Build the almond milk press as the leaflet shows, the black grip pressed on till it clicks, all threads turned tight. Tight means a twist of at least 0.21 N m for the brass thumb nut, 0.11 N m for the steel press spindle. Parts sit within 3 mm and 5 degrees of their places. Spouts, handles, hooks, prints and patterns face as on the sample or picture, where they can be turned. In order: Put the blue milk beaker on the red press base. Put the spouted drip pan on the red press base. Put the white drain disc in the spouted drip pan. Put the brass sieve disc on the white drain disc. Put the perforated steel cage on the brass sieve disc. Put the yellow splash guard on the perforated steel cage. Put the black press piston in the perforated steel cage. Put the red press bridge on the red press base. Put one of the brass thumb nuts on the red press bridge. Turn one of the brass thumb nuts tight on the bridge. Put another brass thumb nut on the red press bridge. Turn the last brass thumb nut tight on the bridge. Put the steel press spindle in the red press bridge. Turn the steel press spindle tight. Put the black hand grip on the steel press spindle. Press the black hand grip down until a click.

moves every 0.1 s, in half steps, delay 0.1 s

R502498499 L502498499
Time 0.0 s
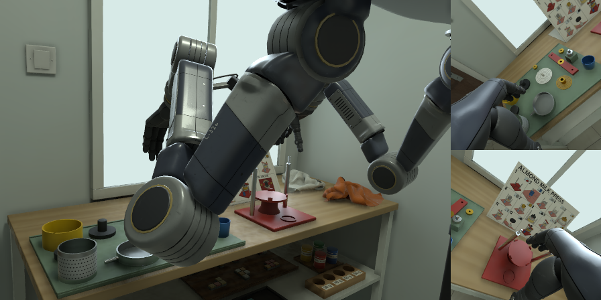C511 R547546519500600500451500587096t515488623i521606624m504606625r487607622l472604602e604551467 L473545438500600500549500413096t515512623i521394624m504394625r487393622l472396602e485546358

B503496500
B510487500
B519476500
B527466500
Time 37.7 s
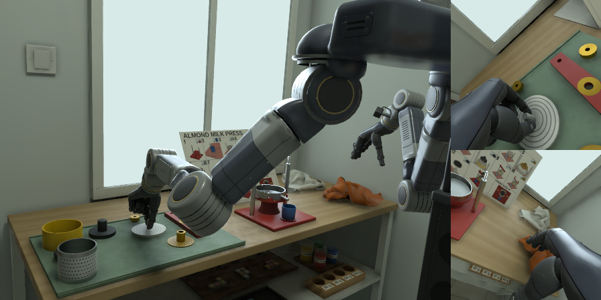C511 R625560557500600500451500587096t515488623i521606624m504606625r487607622l472604602e639574497 L449605504500600500555500417001t515466624i516443626m506456571r490460563l479461556e490557408

L543452523m500500497r500500497l500500498e488490512
L557446532e486488519
L570442539m500500497r500500497l500499498e488488532
L578440544e487486541
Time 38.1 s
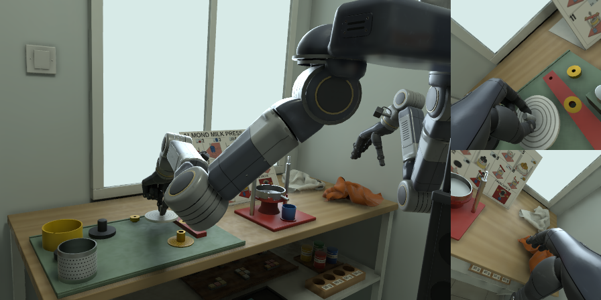C511 R625560557500600500451500587096t515488623i521606624m504606625r487607622l472604602e640574497 L461593511500600500555500416001t515466624i516443626m506456567r491460559l479460554e488555412

L581440545m500500497r499499498l500499498
L579440546
L578440544t502489497m500500497r500499499l500499499
L578438544e486470567
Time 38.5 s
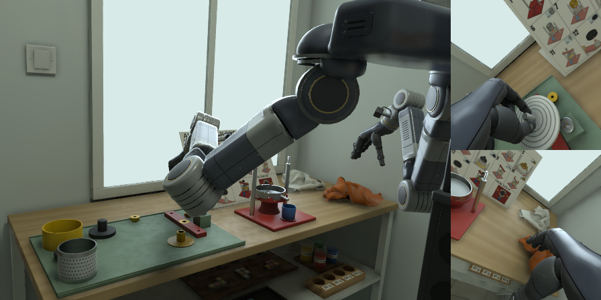C511 R625561557500600500451500587096t515488623i521606624m504606625r487607622l472604602e639574497 L478580521500600500555500417001t515466624i516443626m507456564r490459557l478459552e485552424

L579440546500502500500m500499498r500499499l500499499e488466573
L578440544e496464576
L577438543
L577436543r500498499
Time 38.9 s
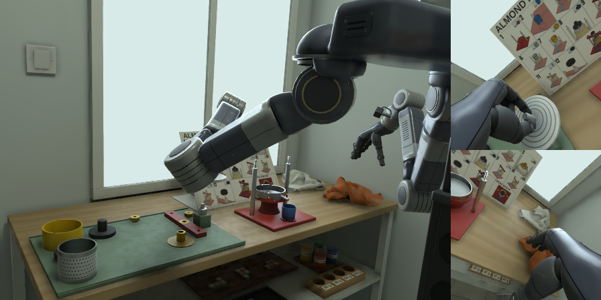C511 R625560557500600500451500587096t515488623i521606624m504606625r487607622l472604602e639574497 L495567532499600500555500416002t515466624i516443626m507455562r490458556l478458551e484544440

L577436543
L576438543e521452583
L577442543e526450580
L581452545e538456577
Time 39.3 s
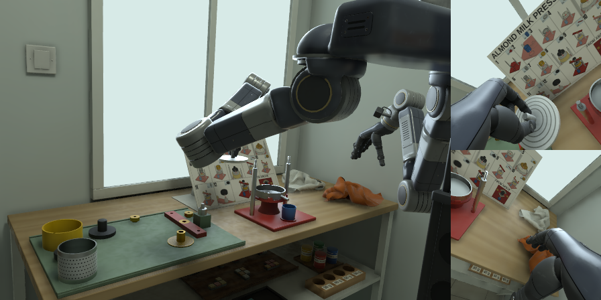C511 R625561557500600500451500587096t515488623i521606624m504606625r487607622l472604602e639574497 L512554542500600500555500416002t515466624i516443626m507455562r490457556l478458551e489534458

L584464548e548462575
L584480548e553470566
L584498546e558482558
L572522540e556498543
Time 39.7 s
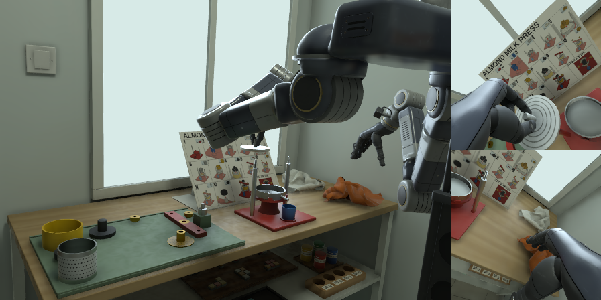C511 R625561557500600500451500587096t515488623i521606624m504606625r487607622l472604602e640574497 L531549553500600500554500416002t515466624i516443626m507455562r490457556l478458551e500527473

L560548533e547512528
L545570524e537522514
L531586517e527534501
L522592510e519538494
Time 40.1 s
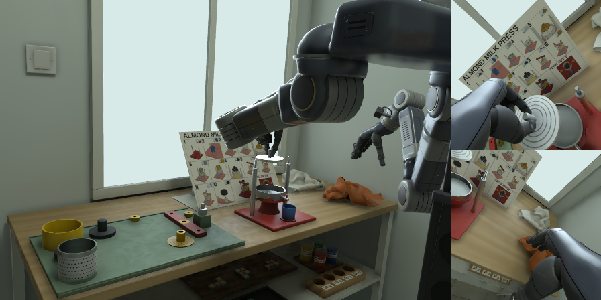C511 R625561558500600500451500587096t515488623i521606624m504606625r487607622l472604602e639574497 L542564560499600500554500416002t515466624i516443626m507455562r490457556l478458551e509532477

L513586505
L507570501
L504554498
L501532497
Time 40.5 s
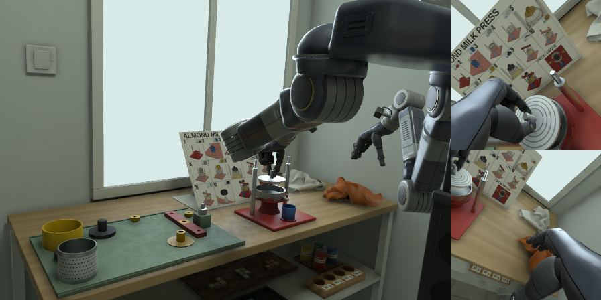C511 R625561558500600500451500587096t515488623i521606624m504606625r487607622l472604602e640574497 L544580561500600500554500416002t515466624i516443626m507455562r490457556l478458551e512539475

L499512498
hold
hold
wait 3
L498496495
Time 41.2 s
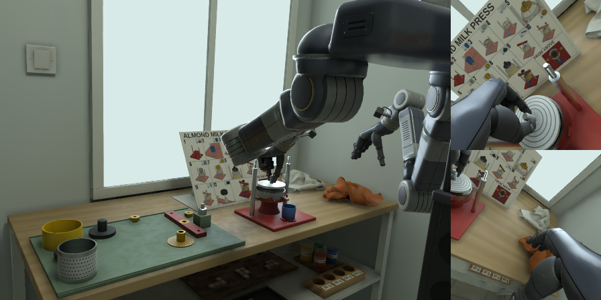C511 R625561558500600500451500587096t515488623i521606624m504606625r487607622l472604602e640574497 L544582561500600500554500416002t515466624i516443626m507455562r490457556l478458551e512540475

hold
hold
hold
L497508499
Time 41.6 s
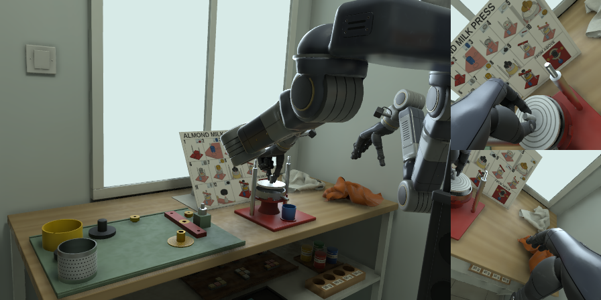C511 R625561557500600500451500587096t515488623i521606624m504606625r487607622l472604602e640574497 L544582561500600500554500416002t515466624i516443626m507455562r490457556l478458551e512540475

L496518500503500501500
L497520499
L499514498
L499506498
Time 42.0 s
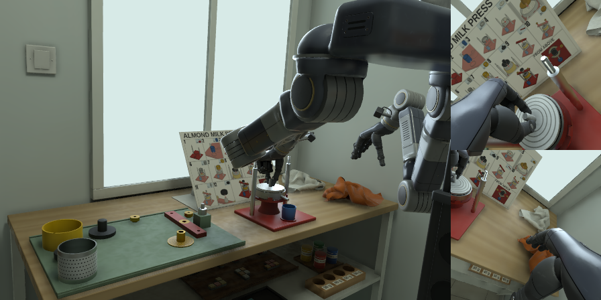C511 R625561558500600500451500587096t515488623i521606624m504606625r487607622l472604602e640574497 L543586561499600501554501416002t515466624i516443626m507455562r490457556l478458551e512541474

hold
hold
L500508496
L500516496
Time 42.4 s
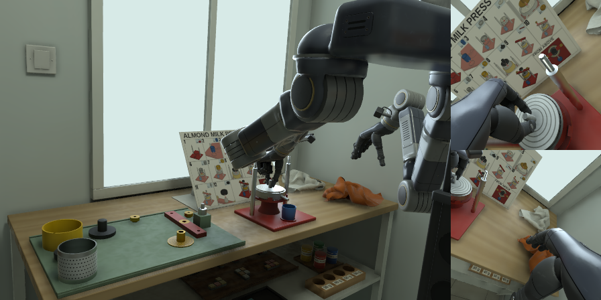C511 R625561557500600500451500587096t515488623i521606624m504606625r487607622l472604602e640574497 L543587561499600501554501416002t515466624i516443626m507455562r490457556l478458551e512542473

L501518497
L501514497
L501508497
hold
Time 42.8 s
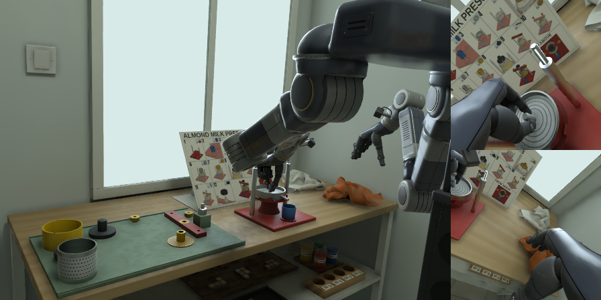C511 R625561557500600500451500587096t515488623i521606624m504606625r487607622l472604602e640574497 L544590561499600501554501416002t515466624i516443626m507455562r490457556l478458551e513543473

hold
Lt501491497i502508497
Lt500497499i500503499
L499498498t500501500i500499500
Lt500502500i499498500
Lt500503500i499497500
Lt500504500i499496500
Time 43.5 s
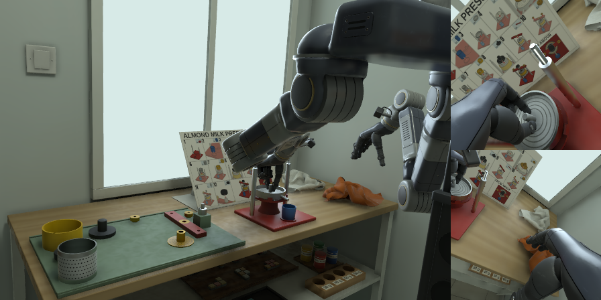C511 R625561558500600500451500587096t515488623i521606624m504606625r487607622l472604602e640574497 L544590561499600501554501416006t515469624i516441626m507455562r490457556l478458551e513543473

Lt500511500i499487500m500501505r500502504l500502504
Lt500512500i500485500m500501504l500501503
Lm500501508r500502507l501502505
Lm500500506r500501504l500500503
